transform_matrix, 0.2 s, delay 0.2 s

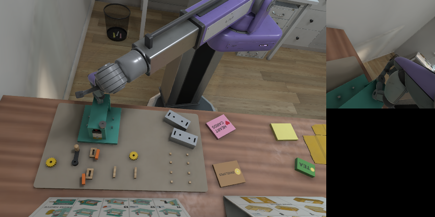R 274 -610 111, 1 -1 -100, -97 -23 -1, 2, tips 18 31 104, 18 64 105, 7 32 70, -8 29 64, -17 31 57. Base. Camera 785 -606 766, -53 28 -81, 23 96 18
matrix: 0.234 -0.972 0.010 0.274 -0.972 -0.234 -0.009 -0.610 0.011 -0.008 -1.000 0.111; gripper: 0.002; thumb: 0.018 0.031 0.104; index: 0.018 0.064 0.105; middle: 0.007 0.032 0.070; ring: -0.008 0.029 0.064; little: -0.017 0.031 0.057
base: 0.000 0.000 0.000

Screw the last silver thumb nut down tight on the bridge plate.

matrix: 0.070 -0.998 -0.004 0.274 -0.998 -0.070 0.002 -0.610 -0.003 0.004 -1.000 0.111; gripper: 0.000; thumb: 0.019 0.037 0.101; index: 0.019 0.055 0.101; middle: 0.007 0.033 0.071; ring: -0.008 0.029 0.062
